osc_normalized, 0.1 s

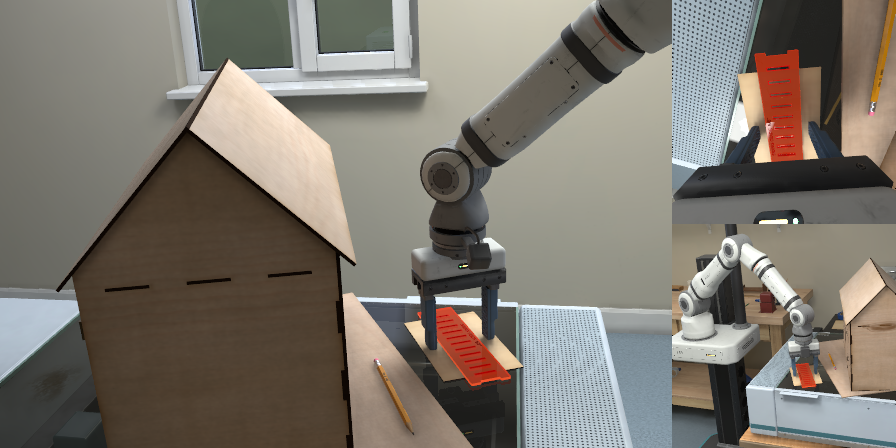R 270 570 956, 0 -1 -100, -43 90 0, 69. Camera -615 507 1437, 91 23 -34, 22 -97 -7

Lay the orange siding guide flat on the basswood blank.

[0.002, 0.002, 0.081, 0.000, 0.000, 0.000, -0.54]
